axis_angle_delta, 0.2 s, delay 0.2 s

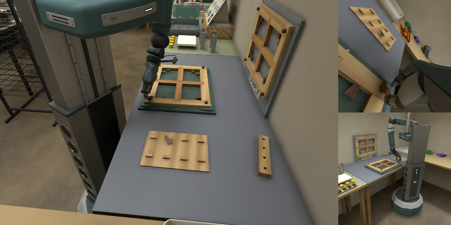R 47 199 862, -20 -8 -98, 34 -94 1, 13, tips 15 27 124, 15 66 126, 6 43 74. Base. Camera 572 -390 1366, -45 65 -62, 82 57 1

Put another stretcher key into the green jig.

position: 0.0 0.0 -0.5; rotation: 0.83 0.55 0.00 0.5; gripper: 1.5; thumb: 0.0 0.0 0.0; index: 0.0 0.1 0.0; middle: 0.0 0.0 0.0
base: 0.0 0.0 0.0
